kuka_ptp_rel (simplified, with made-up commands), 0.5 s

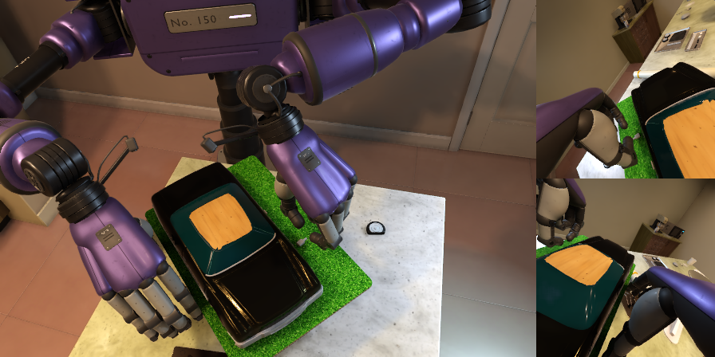R joints 92 31 -76 87 -99 66 -153, 868 -84 143, -10 14 -98, 84 54 -1, 168, tips 27 -19 216, 37 183 218, 7 183 219, -22 184 213, -49 181 180. L joints 118 29 -104 101 78 -96 109, 793 223 180, -4 -3 -100, -75 -66 5, 9, tips 29 -57 195, 31 -108 198, 10 -76 130, -17 -70 115, -37 -68 104. Torso joints 419. Camera 1324 197 971, -66 -6 -75, 2 100 -9

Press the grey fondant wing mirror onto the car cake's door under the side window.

L: PTP_REL {A1 -1.42, A2 -1.16, A3 -0.21, A4 -0.81, A5 -0.99, A6 0.56, A7 0.76}
L: GRIP(8.6)
